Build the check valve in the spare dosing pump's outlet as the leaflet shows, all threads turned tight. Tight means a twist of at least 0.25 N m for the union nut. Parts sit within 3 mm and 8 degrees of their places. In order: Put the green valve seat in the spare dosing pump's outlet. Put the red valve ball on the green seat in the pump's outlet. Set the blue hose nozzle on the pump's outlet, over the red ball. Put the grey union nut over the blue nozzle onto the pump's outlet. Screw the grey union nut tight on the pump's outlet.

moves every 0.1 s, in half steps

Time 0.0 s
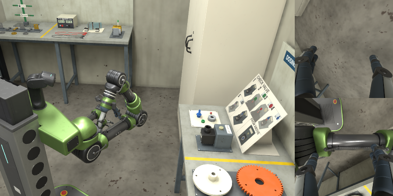C533 R459704514500600500553500585126t500425646i512574647m488574647e491725558 L425851680525588541454548425126t500575645i512426647m488426647e374788597

R499500497 L498498499
hold
hold
R498498499
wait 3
L501498498
hold
hold
R499498497 L500496500
R499492497e500496500 L498490499e501490503
R499482497e500486500 L498480499e501480503
R498470499e500474500 L498468499e501468503
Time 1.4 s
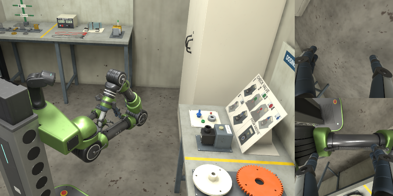C533 R459702514500600500553500585126t500425646i512574647m488574647e491724558 L425850680525588541454548425126t500575645i512426647m488426647e373788597

R498460499e500464500 L498458499e501456503
R498448499e499454502 L500448500e501448503
R499438497e499444502 L501438498e501444503
R499432497e500436500 L501432498e502442501
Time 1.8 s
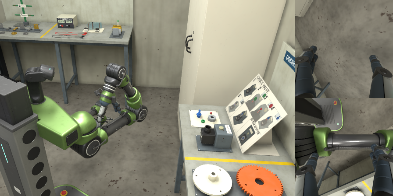C533 R459694514500600500553500585126t500425646i512574647m488574647e491717558 L425842680525588541454548425126t500575645i512426647m488426647e373781597

R499436497e500440500 L499434497e502442501
R498438499e500442500 L498436499e501442503
R498444499e499448502 L498444499e501442503
R498444499e499448502 L498444499e501442503
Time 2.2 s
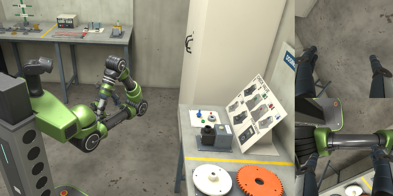C533 R459684514500600501553500585126t500425646i512574647m488574647e491707558 L425832680525588541454548425126t500575645i512426647m488426647e373772597

R499444497e500448500 L498442499e501442503
R499444497e500448500 L499444497e501442503
R499446497e500450500 L499444497e501442503
R498444499e499448502 L501444498e501440503
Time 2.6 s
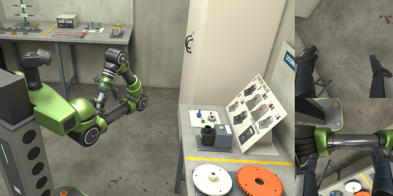C533 R459676514500600501553500585126t500425646i512574647m488574647e491698558 L425823680525588541454548425126t500575645i512426647m488426647e373763597

R498444499e497450501 L500444500e501440503
R498444499e499450502 L500444500e501440503
R499442497e500446500 L498440499e501442503
R499444497e500448500 L498442499e501442503
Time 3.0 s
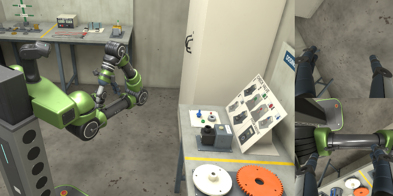C533 R459667514500600500553500585126t500425646i512574647m488574647e491689559 L425814680525588541454548425126t500575645i512426647m488426647e373754597

R499444497e500448500 L499442497e501442503
R499442497e500448500 L499442497e501442503
R498444499e499448502 L499444497e501440503
R498442499e497448501 L500442500e501440503
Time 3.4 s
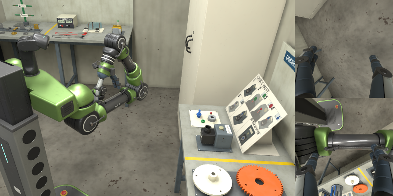C533 R459658514500600500553500585126t500425646i512574647m488574647e491680558 L425805680525588541454548425126t500575645i512426647m488426647e373746597

R498446499e497450501 L500444500e503440503
R499446497e500450500 L500444500e501442503
R499446497e500450500 L498444499e501442503
R499446497e500450500 L499444497e501442503
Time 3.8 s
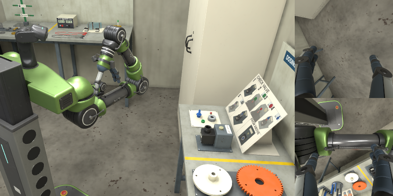C533 R459649514500600500553500585126t500425646i512574647m488574647e491672558 L425797680525588541454548425126t500575645i512426647m488426647e373737597

R497444497e499448502 L499442497e501442503
R497444497e497450501 L499444497e501442503
R496444498e497448501 L498442499e501442503
R498446499e499450502 L498444499e501442503
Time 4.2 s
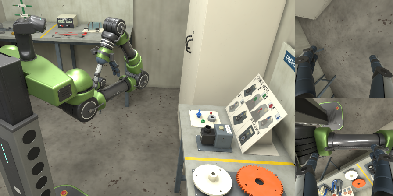C533 R459640514500600500553500585126t500425646i512574647m488574647e491663558 L425788680525588541454548425126t500575645i512426647m488426647e373728597

R498446499e500452500 L498446499e501442503
R499450497e500456500 L498450499e503442503
R499456497e500462500 L499456497e503442503
R499466497e498472499 L499464497e503450503
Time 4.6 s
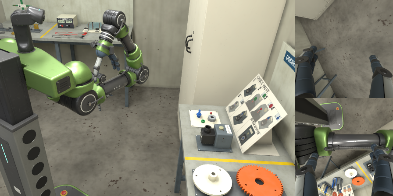C533 R459633514500600500553500585126t500425646i512574647m488574647e491655558 L425781680525588541454548425126t500575645i512426647m488426647e373719597

R498478499 L499476497e503466503
hold
hold
L500496500
hold
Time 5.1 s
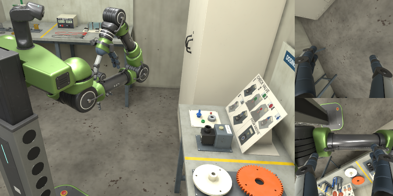C533 R459631515500600500553500585126t500425646i512574647m488574647e491652558 L425779680525588541454548425126t500575645i512426647m488426647e373716597

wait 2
R497496497 L498494499
R497490497e500494500 L498488499e501488503
R499478497e500484500 L498476499e501476503
R499464497e500470500 L499464497e501462503
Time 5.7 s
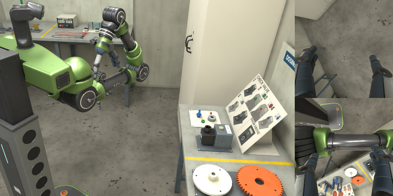C533 R459630514500600501553500585126t500426646i512574647m488574647e491651558 L425777680525588541454548425126t500575645i512426647m488426647e373715597

R499452497e500458500 L499450497e501450503
R497440497e499444502 L499438497e501444503
R497432497e499436502 L499430497e501442503
R497434497e499438502 L498434499e501440503
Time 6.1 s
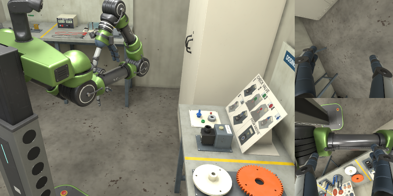C533 R459621514500600501553500585126t500426646i512574647m488574647e491642558 L425769680525588541454548425126t500575645i512426647m488426647e373707597

R498438499e499442502 L498438499e503440503
R498444499e500450500 L498444499e503440503
R498444499e500450500 L499444497e503440503
R499442497e500448500 L499442497e501440503
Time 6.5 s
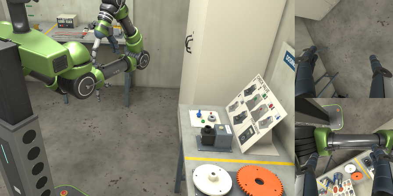C533 R459612514500600501553500585126t500425646i512574647m488574647e491633558 L425759680525588541454548425126t500575645i512426647m488426647e373698597

R499442497e500448500 L499442497e501440503
R497442497e500448500 L499440497e503440503
R497444497e497450501 L499444497e503440503
R497444497e497450501 L498442499e503440503
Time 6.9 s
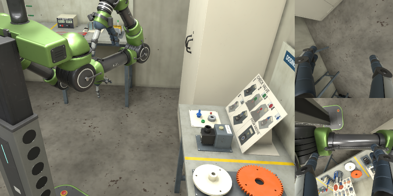C533 R459603514500600500553500585126t500425646i512574647m488574647e491624558 L425750680525588541454548425126t500575645i512426647m488426647e373689597

R498444499e499448502 L498442499e503440503
R498442499e500448500 L498442499e503440503
R499444497e500448500 L498442499e503440503
R499446497e500450500 L499444497e503440503
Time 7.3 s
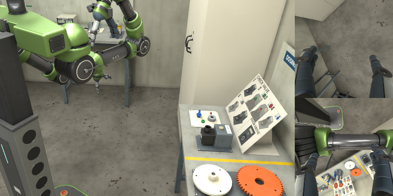C533 R459594514500600501553500585126t500425646i512574647m488574647e491615558 L425742680525588541454548425126t500575645i512426647m488426647e373681597

R497444497e500450500 L499442497e503440503
R497442497e497448501 L499442497e503440503
R497442497e497448501 L499442497e503440503
R498446499e497452501 L499446497e503440503
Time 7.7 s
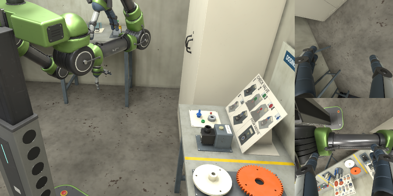C533 R459585514500600501553500585126t500426646i512574647m488574647e491606558 L425733680525588541454548425126t500575645i512426647m488426647e373672597

R498454499e498460499 L498454499e502440505
R499466497e498472499 L498466499e502448505
L498478499e502464505
hold
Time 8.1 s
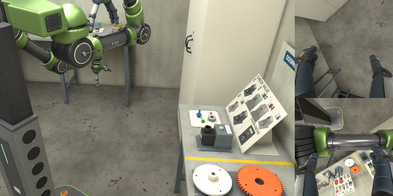C533 R459579514500600500553500585126t500425646i512574647m488574647e491600558 L425727680525588541454548425126t500575645i512426647m488426647e373664597

hold
hold
hold
L501498492502506501500t500492500i500508500m500508500
L503500486504516502500t500488500i500512500m500512500
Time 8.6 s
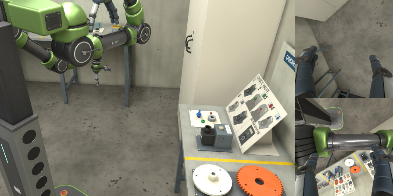C533 R459579514500600500553500585126t500425646i512574647m488574647e491600558 L425726680525588541453548426126t500573646i512428647m488428647e373664597

L507502479506526502500t500489500i500511500m500511500
L510504471507536505500t500489500i500511500m500511500
R496498498 L510504465506542507500t500489500i500511500m500511500
L511504463508544508500t500489500i500511500m500511500
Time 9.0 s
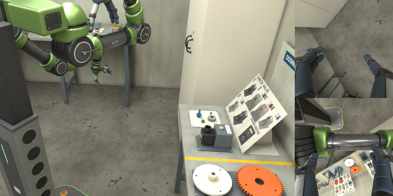C533 R459579514500600501553500585126t500425646i512574647m488574647e491600558 L427727676530587539440549436097t500558646i512443647m488443647e373666593

L510504461508546508500t500489500i500511500m500511500
L507506457507546509500t500489498i500511497m500511497
L503504456506548511500t500489494i500511493m500511493
L501504455506548511500t500488488i500512487m500512487
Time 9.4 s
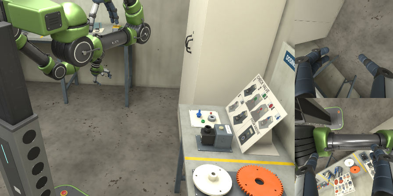C533 R459579514500600501552500585126t500425646i512574647m488574647e491600558 L428728670535587534424548455069t500544644i512458644m488458644e372670588

L499504454504548510500t500488486i500512487m500512487
L497504454504546512500t500489490i500511491m500511491
L494504452503546514500t500490495i500510496m500510496
L492504451503546514500t500497500i500501500m500501500
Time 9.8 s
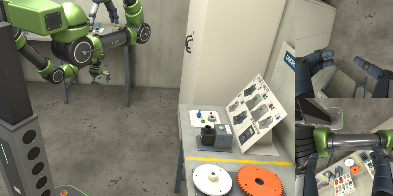C533 R459579514500600501553500585126t500425646i512574647m488574647e491600559 L428729663537589526412543478040t500530631i512472631m488472631e370674583

L488504450503546514500t500493497i500505498m500505498
L486502451502544516500t500495499i500504499m500504499
L484502450501544518500t500493497i500506498m500506498
L482502449501544518500t500488494i500509497m500509497
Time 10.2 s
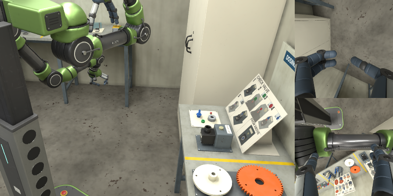C533 R459579514500600500553500585126t500425646i512574647m488574647e491600558 L426730655535592518406535501029t500523629i512477630m488477630e368677577

L477500450501544520500t500498500i500502500m500502500
L473500450501544520500t500503502i500499501m500499501
L471498449500544522500
L467498450500544522500i500498501m500498501
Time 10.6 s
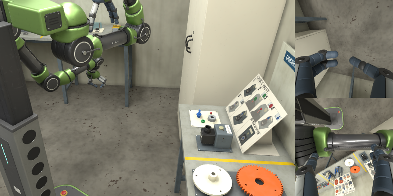C533 R459579514500600500553500585126t500425645i512574647m488574647e491600558 L423730647528595511406525524025t500522629i512479630m488479630e366680572

L466496451497544523500
L461494452497542523500
L461492454496542524500
L456490454498540525500
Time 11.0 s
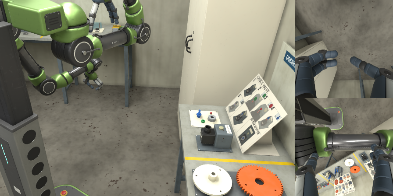C533 R459579514500600501552500585126t500425645i512574647m488574647e491600558 L417730639518598504412514546027t500523629i512478630m488478630e363682567

L455488456498540525500
L455488456496538524500
L461490464497532523500
L468490472497524518500
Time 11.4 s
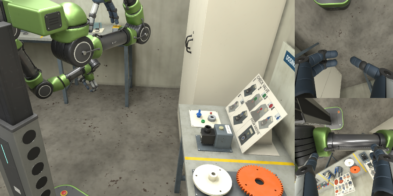C533 R459579514500600501552500585126t500425645i512574647m488574647e491600559 L410728633505600500423504563027t500523629i512478630m488478630e359684561

L479494483
hold
hold
hold
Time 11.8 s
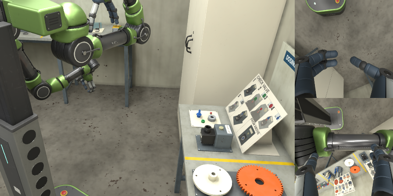C533 R459579514500600501552500585126t500425645i512574647m488574647e491600559 L407728631500600499427501568027t500523629i512478630m488478630e358685560

hold
hold
hold
L497498497
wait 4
B502501496
L498498499 B506502488
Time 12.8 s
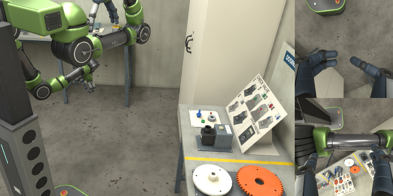C533 R459579514500600501552500585126t500425645i512574647m488574647e491600558 L407727630500600499427501568027t500523629i512478630m488478630e358685560

B510503479
B514503471
B518504463
B523506456
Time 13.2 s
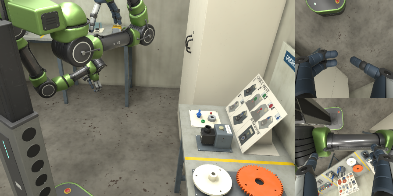C533 R462579513500600501560500580126t500425645i512574647m488574647e498600554 L420727633500600499433501574027t500523629i512478630m488478630e365685567

B526507449
B529507442
B531507436
B534508431
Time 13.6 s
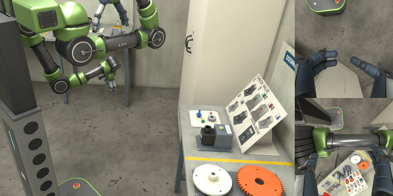C533 R468579510500600500573500569126t500425645i512574647m488574647e510600544 L447727635500600499446501584027t500523629i512478630m488478630e382685580

B536508426
B539508423
B540508420
B541509418
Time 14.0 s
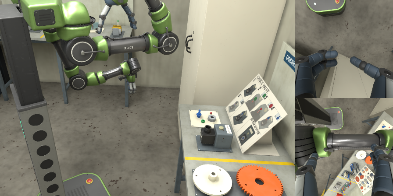C533 R475579504500600500586500550126t500425645i512574647m488574647e524600528 L483727631500600499467501594027t500523629i512478630m488478630e407685592

B541509417
B541509417
B540509418
B540509420
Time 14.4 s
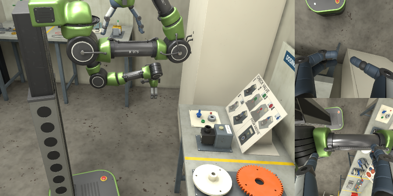C533 R481579496500600500596500527126t500425646i512574647m488574647e534600507 L520727617500600499491501600027t500523629i512478630m488478630e436685598

B539508422
B537508425
B535508430
B532507435
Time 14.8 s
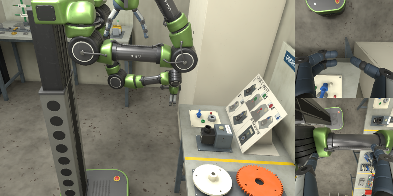C533 R484579488500600500600500505126t500425646i512574647m488574647e539600487 L550727597499600499514501599027t500523629i512478630m488478630e464685597

B529506441
B526506447
B523506454
B519505461
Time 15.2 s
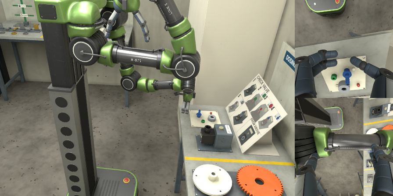C533 R485579481500600500599500489126t500425646i512574647m488574647e539600471 L568727578499600500530501595027t500523629i512478630m488478630e483685592

B515504469
B511503478
B507502486
hold
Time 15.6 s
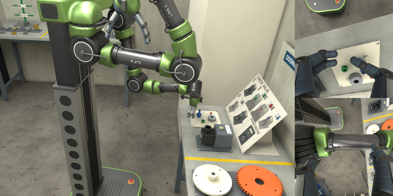C533 R486579478500600500598500481126t500425646i512574647m488574647e538600464 L575727569499600500537501593027t500523629i512478630m488478630e491685589

hold
hold
L515486495 B500500499
L533474488500502500500
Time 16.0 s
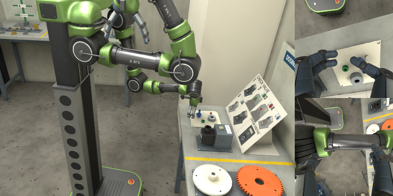C533 R485579478501600500598500481126t500425646i512574647m488574647e538600464 L575727568500600500537501593027t500523629i512478630m488478630e492685589

L549460481
L551456480
L544458481501502498500
L534464486501502498500
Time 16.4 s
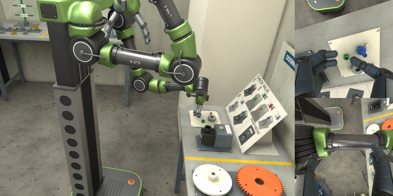C533 R486579478500600500598500481126t500425646i512574647m488574647e538600464 L583721565500600500538500593027t500523629i512478630m488478630e500682585

L523472490
L518478494
L512484496
L510488497
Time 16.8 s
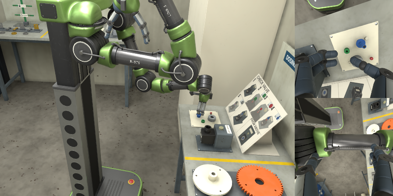C533 R485579478500600500598500481126t500425646i512574647m488574647e538600464 L587717563500600500539500592027t500523629i512478630m488478630e504680583

hold
hold
hold
hold
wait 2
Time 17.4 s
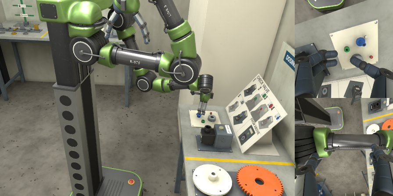C533 R485579478500600500598500481126t500425646i512574647m488574647e538600464 L588716563500600500539500592027t500523629i512478630m488478630e504680583

hold
L507514505
L513532510
L519554512
L518570514
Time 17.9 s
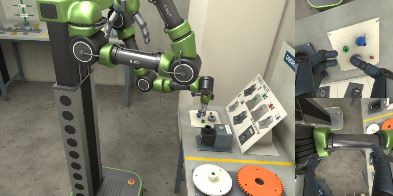C533 R485579478500600500598500481126t500425646i512574647m488574647e538600464 L589721564500600500538500592027t500523629i512478630m488478630e505680583

L513572510500498500500
L508568508
L503554503
L499544502
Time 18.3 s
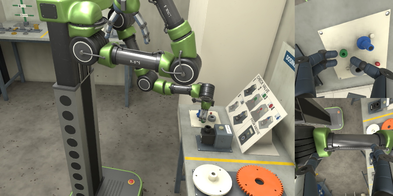C533 R486579478500600500598500481126t500425646i512574647m488574647e538600464 L592732565500600500538500593027t500523629i512478630m488478630e506680584

L499532502
L499522502
L499512502
hold
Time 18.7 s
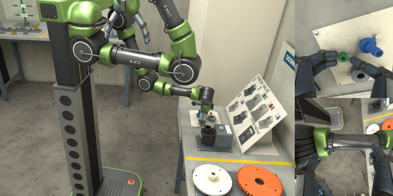C533 R486579478500600500598500481126t500425646i512574647m488574647e538600464 L592736565500600500538500593027t500523629i512478630m488478630e506680584

hold
hold
Lt500496500i500504500m500504500
Li500505500m500505500
Lt500495500i500505500m500505500
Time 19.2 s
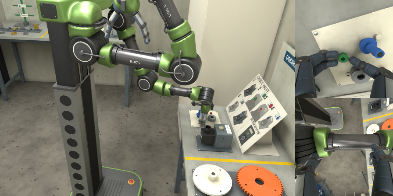C533 R486579478500600500598500481126t500425646i512574647m488574647e538600464 L592736565500600500538500593022t500520629i512481630m488481630e506680584

Lt500496500i500505500m500505500
Lt500496500i500505500m500505500
Lt500496500i500505500m500505500
Lt500501500i500499500m500505500
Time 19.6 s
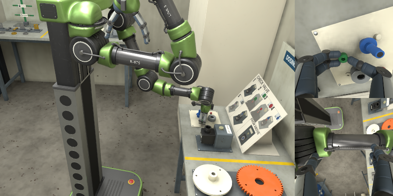C533 R486579478500600500598500481126t500425646i512574647m488574647e538600464 L592736565500600500538500593013t500516629i512485631m488486631e506680584

Lt500499499i500501499m500500499
L497498501m500500499
L497492501
L497482501
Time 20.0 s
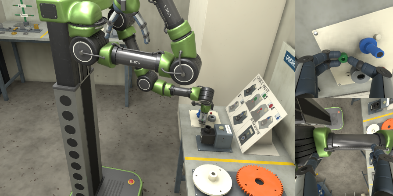C533 R486579478500600500598500481126t500425646i512574647m488574647e538600464 L592736565500600500538500593013t500516629i512485631m488486630e506680584

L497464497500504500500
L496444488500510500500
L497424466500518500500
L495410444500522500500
